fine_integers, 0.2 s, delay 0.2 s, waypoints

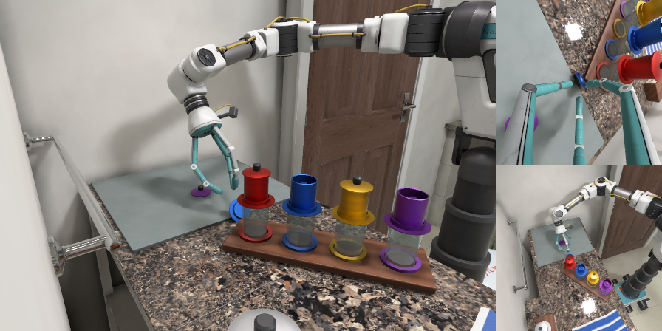R 561 -338 985, -7 57 -82, 81 51 29, 34, tips 0 -23 200, 20 11 199, -20 12 199. Base. Camera 942 273 1310, -55 -76 -35, -81 58 1
56053,-33849,98450,-12202,-24291,-7149,3355,0,-2298,19953,2009,1136,19941,-2034,1169,19916,0,0,0

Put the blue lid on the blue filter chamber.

56113,-33479,97755,-12193,-24321,-7051,3336,0,-2298,19945,2022,1132,19936,-2064,1194,19905,-9,-30,1
